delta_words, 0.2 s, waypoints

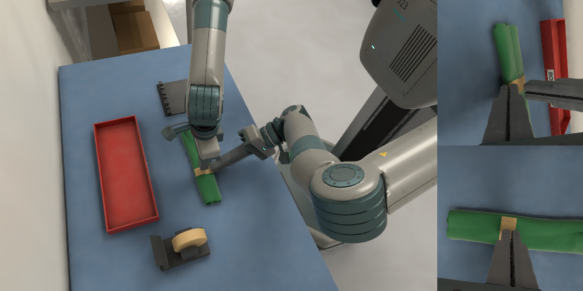R -8 712 399, 0 100 0, -27 0 96, 2. L 27 733 405, -79 57 -22, -55 -82 -16, 2. Base. Camera 756, 4 84 55, 100 -5 0

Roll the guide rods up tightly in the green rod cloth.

R right 3 down 10 near 4 tipaway 0 close 2 L right 0 close 2
